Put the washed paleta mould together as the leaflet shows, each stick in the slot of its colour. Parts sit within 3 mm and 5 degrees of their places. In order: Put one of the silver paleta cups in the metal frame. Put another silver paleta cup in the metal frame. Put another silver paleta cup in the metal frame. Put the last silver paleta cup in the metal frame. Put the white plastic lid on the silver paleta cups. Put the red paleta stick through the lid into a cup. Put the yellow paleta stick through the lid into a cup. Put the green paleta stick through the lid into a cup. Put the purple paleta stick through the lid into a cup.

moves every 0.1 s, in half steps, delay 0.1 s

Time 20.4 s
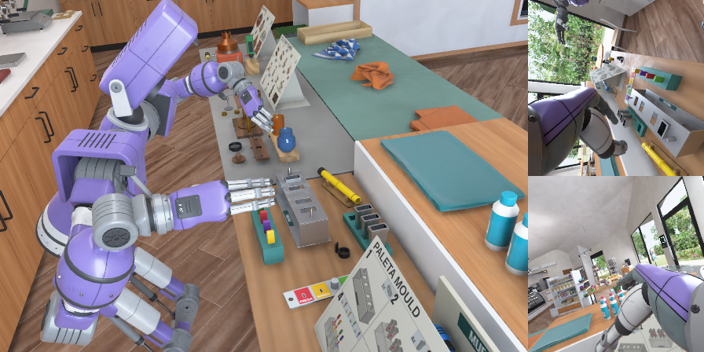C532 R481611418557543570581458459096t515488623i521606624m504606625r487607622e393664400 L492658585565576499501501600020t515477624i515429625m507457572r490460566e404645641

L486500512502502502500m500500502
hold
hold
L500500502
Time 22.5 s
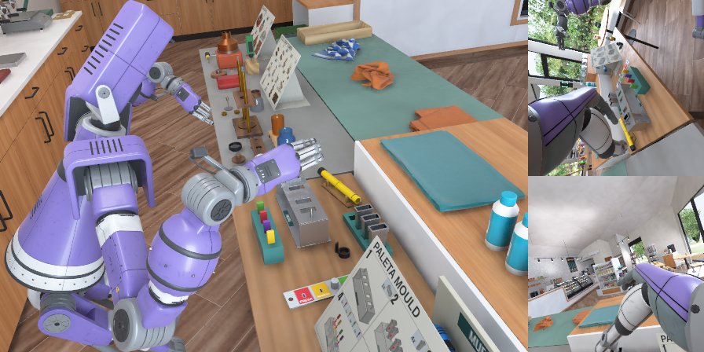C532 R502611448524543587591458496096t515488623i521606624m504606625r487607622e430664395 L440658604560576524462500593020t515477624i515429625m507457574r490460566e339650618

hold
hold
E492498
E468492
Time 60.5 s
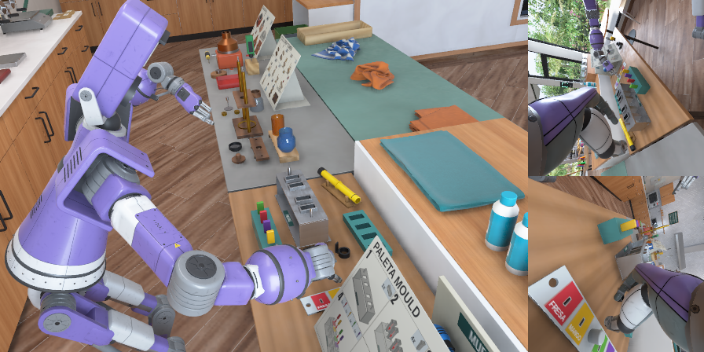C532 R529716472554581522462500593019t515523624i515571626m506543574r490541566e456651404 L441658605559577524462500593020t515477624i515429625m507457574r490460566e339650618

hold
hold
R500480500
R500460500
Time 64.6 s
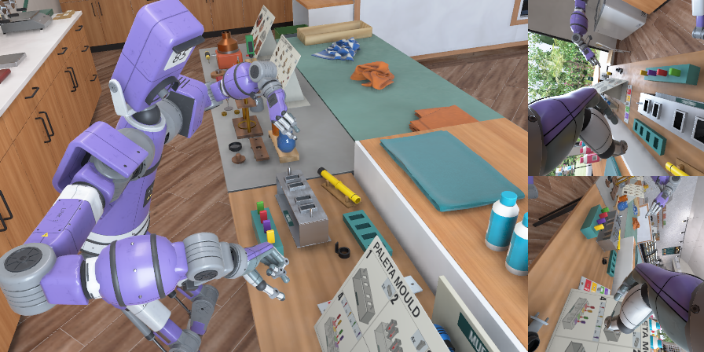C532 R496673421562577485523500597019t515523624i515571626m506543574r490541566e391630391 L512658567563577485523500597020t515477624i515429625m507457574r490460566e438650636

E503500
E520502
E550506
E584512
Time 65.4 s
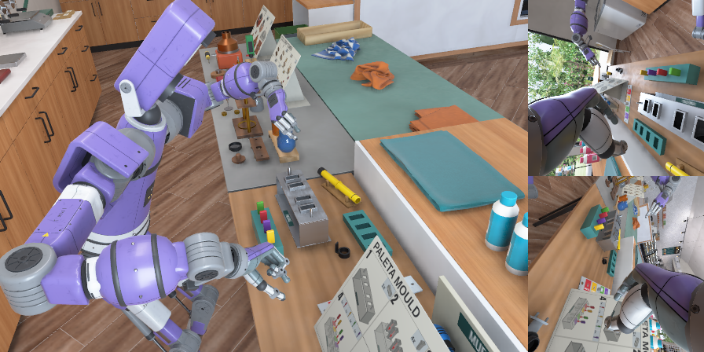C532 R496673421562577485523500597019t515523624i515571626m506543574r490541566e391630392 L512658567563577485523500597020t515477624i515429625m507457574r490460566e438650636

E568509
hold
hold
hold
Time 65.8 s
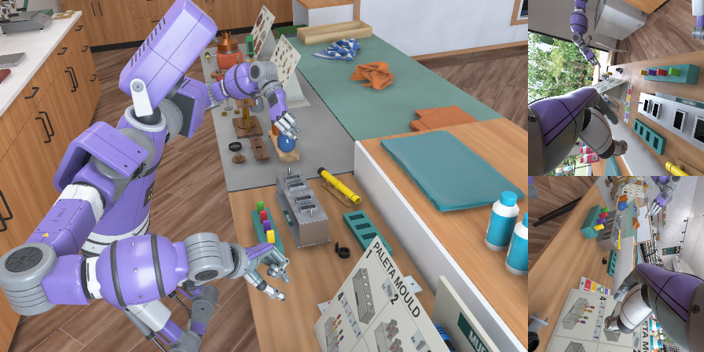C532 R496673421562577485523500597019t515523624i515571626m506543574r490541566e391630392 L512658567563577485523500597020t515477624i515429625m507457574r490460566e438650636

hold
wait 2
L505518489489496501500i500501500
L511538472477494502500t500498500i500503500m500500499
L519552449467490506500t501495499i501506499m500500497r500499498
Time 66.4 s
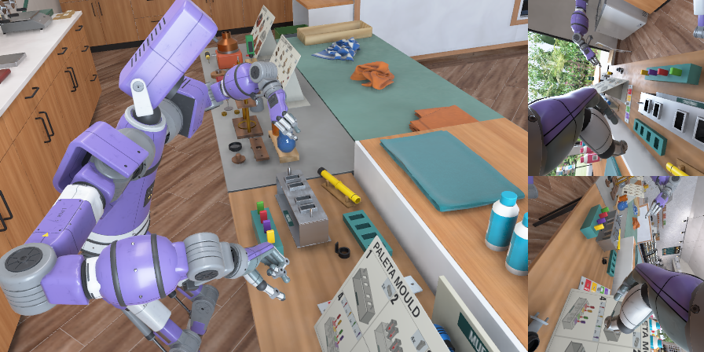C532 R496673421562577485523500597019t515523624i515571626m506543574r490541566e391630392 L513659566562576484522503598020t515477624i515429625m507457574r490460566e437651636

L528556429462488511500t500499500i500501500m499500500r500499500
L534550422466488514500i500498500r500500501e535480499
L535540426475490516500m500500502e555476493
L536532433483492518500e560520474
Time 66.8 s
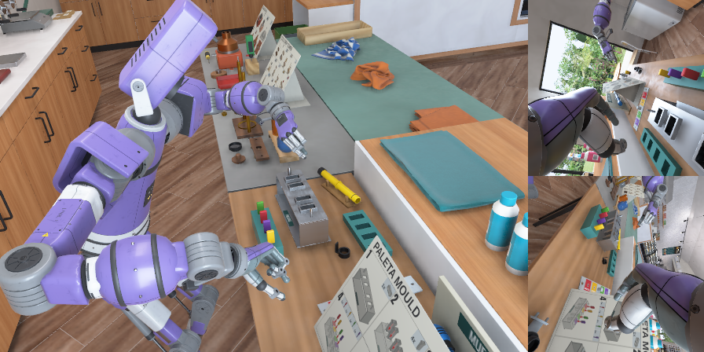C532 R496673421562577485523500597019t515523624i515571626m506543574r490541566e391630392 L518670552558575470513528595016t515475624i516431625m506457574r490459565e440653635

L537526429486494521500e568556453
L538526423490494522500
L542526418496494524500
L547530405503492530500
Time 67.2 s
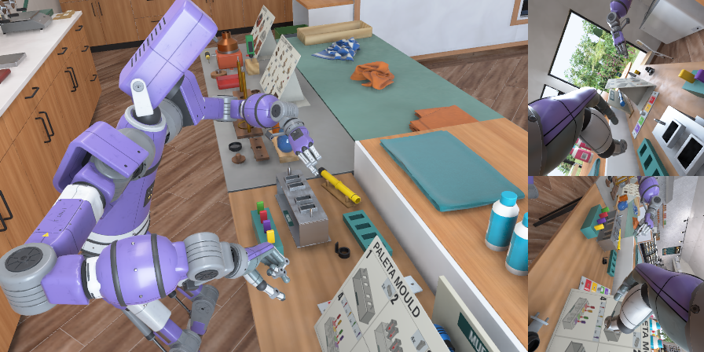C532 R496673421562577485523500597019t515523624i515571626m506543574r490541566e391630392 L526677536548581465502539592018t515476624i516430625m506457574r490460566e454661626

L552536393510486534500
L551540387519482532500
L549544387525478525500
L547548386530474518500
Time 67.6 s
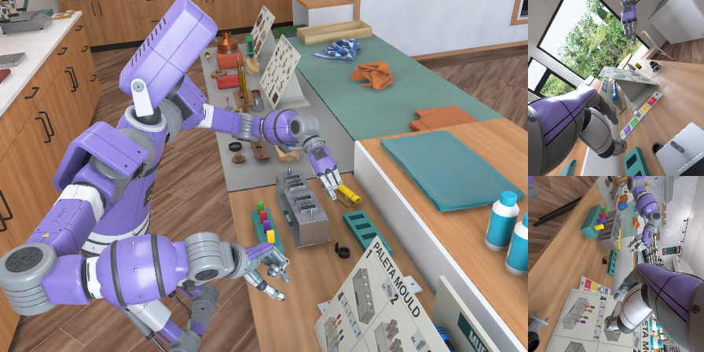C532 R496673421562577485523500597019t515523624i515571626m506543574r490541566e391630392 L535686515530592474486531594018t515476624i515430625m506457574r490460566e474670604

L545552390535470509500
L545556390539470493500
L541558387540470479500
L535554387536476464500
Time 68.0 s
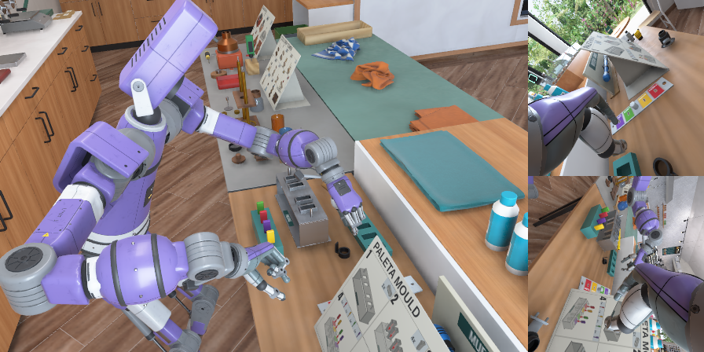C532 R496673421562577485523500597019t515523624i515571626m506543574r490541566e391630392 L545698492525597503465506594018t515476624i515430625m506457574r490460566e488670573

L525550387531486452500
L511548393523500448500
L500546409516508453500
L494546441508510467500e480504449
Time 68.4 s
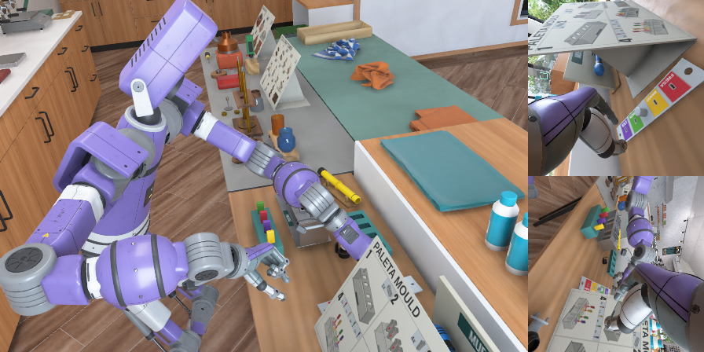C532 R496673421562577485523500597019t515523624i515571626m506543574r490541566e391630392 L551709469550582528455497589018t515476624i515430625m506457574r490460566e486670545

L495536470502508482500e493498480
L500518492e501498496
hold
L500500500500500500500
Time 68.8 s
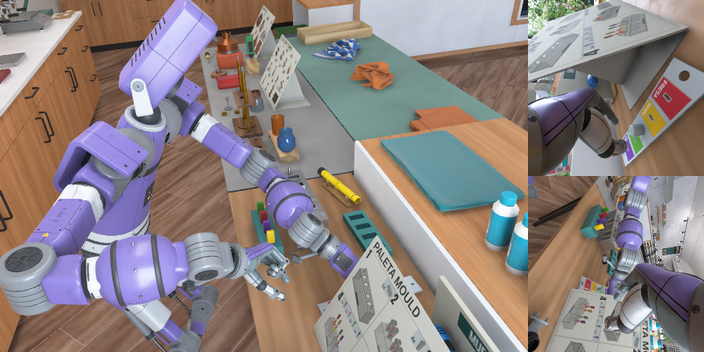C532 R496673421562577485523500597019t515523624i515571626m506543574r490541566e391630392 L551716461564572528460500592018t515476624i515430625m506457574r490460566e483670538

hold
L500504500
L500516500
L500526500e499498496
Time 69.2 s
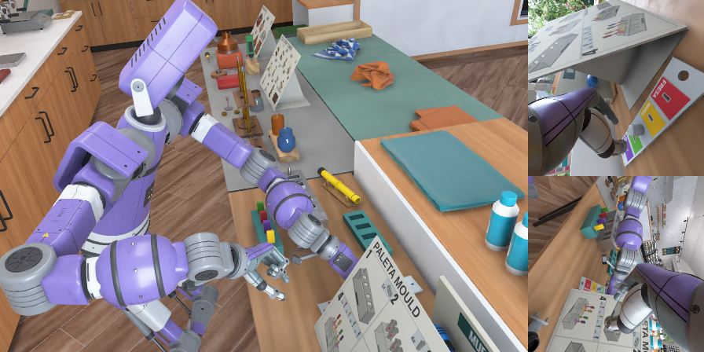C532 R496673421562577485523500597019t515523624i515571626m506543574r490541566e391630392 L551716461564572528460500592018t515476624i515430625m506457574r490460566e483670538

L500528500e501496496
L500526500e501496496
L500526500e499498496
L500520500e499498496
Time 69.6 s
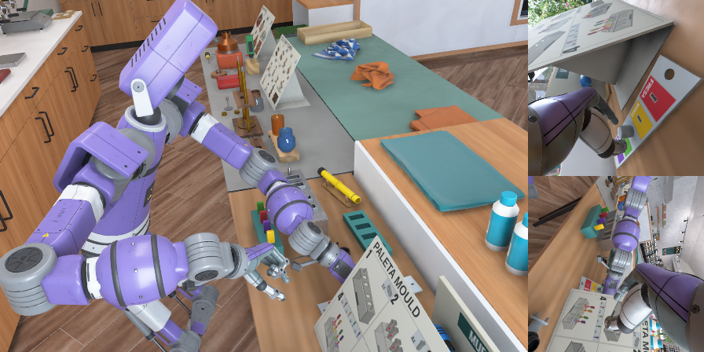C532 R496673421562577485523500597019t515523624i515571626m506543574r490541566e391630392 L551722461564572528460500592018t515476624i515430625m506457574r490460566e483670537

L500510500e499500498
hold
hold
Lt500497500i499503500
Lt500496500i499504500
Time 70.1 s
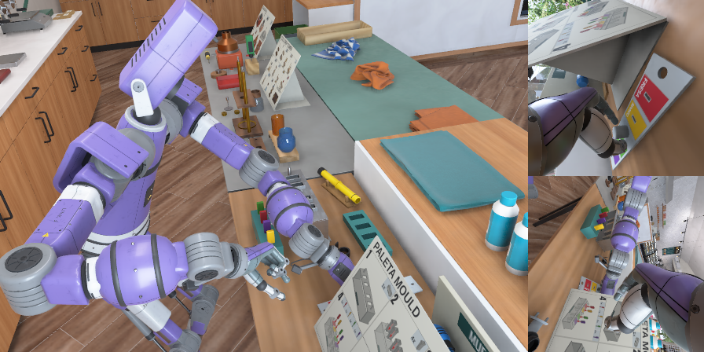C532 R496673421562577485523500597019t515523624i515571626m506543574r490541566e391630392 L551724461564572528460500592018t515476624i515430625m506457574r490460566e483670536

Li500504500
Lt500497500i500505500e504492501
Lt500497500i500505500
hold
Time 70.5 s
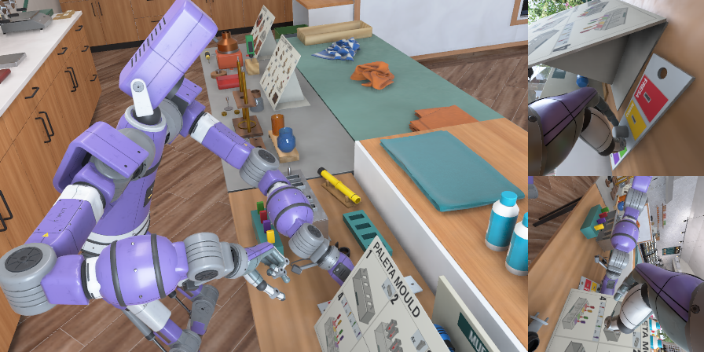C532 R496673421562577485523500597019t515523624i515571626m506543574r490541566e391630392 L551724461564572528460500592011t515472624i515435625m507457574r490460566e483669536

Lt500497500i500503500
Lt500499500
Lt500495499i501507498m500500497r500500498
Lt501493498i502509497r500500497
Lt501491498i502510497m500500497
Li501508498m500500497r500500497
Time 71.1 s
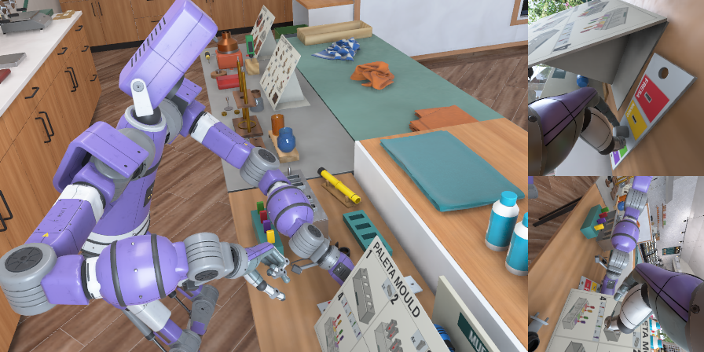C532 R496673421562577485523500597019t515523624i515571626m506543574r490541566e391630392 L551724461564572528460500592008t515470624i516438625m507457572r490460564e484669536

Lm500500497r500500497
Lm500500497
Lm500500497r500500497
L500494500
L500476500t501493498i501507498m500500497r500499497e512486509
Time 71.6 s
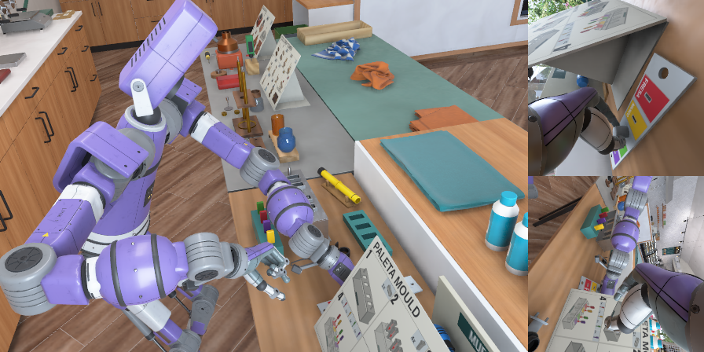C532 R496673421562577485523500597019t515523624i515571626m506543574r490541566e391630392 L551724461564572528460500592008t515470624i515438625m507456568r490460560e484669536

L499456504500504500500m500500497e523478522
L493440519500510500500t500494498m500499498
L486432538500516500500r500499499
L480424555500524500500t500494499
